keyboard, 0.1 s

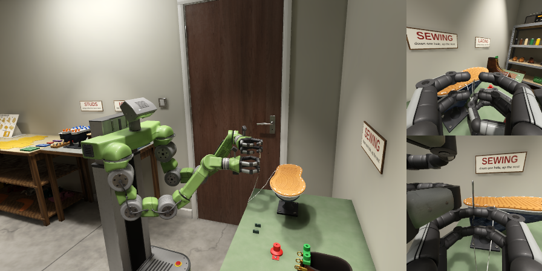R 253 444 1128, 98 0 -22, -22 0 -98, 0, tips 18 -7 130, 18 6 130, -18 5 131, -18 -6 130. L 239 369 1155, 34 0 -94, -94 0 -34, 12, tips 18 14 131, 18 -14 130, -18 -14 130, -18 14 130. Base. Camera 1444, -1 24 97, 100 5 0

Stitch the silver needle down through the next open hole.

L> x1
